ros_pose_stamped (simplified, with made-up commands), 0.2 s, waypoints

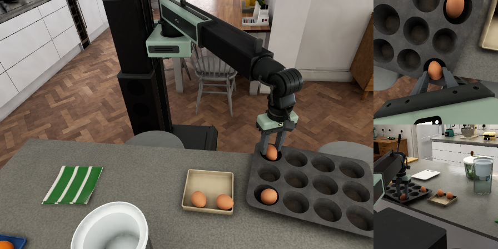R 500 -688 966, 0 1 -100, -92 -38 -1, 41. Camera 347 -1276 1571, -16 74 -65, 99 16 -7
pose: {position: {x: 0.4999, y: -0.6882, z: 0.9657}, orientation: {x: -0.831, y: 0.557, z: 0.000, w: 0.004}}
gripper: {position: 0.0414}

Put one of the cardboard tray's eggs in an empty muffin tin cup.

pose: {position: {x: 0.4999, y: -0.6882, z: 0.9623}, orientation: {x: -0.831, y: 0.557, z: 0.000, w: 0.004}}
gripper: {position: 0.0384}
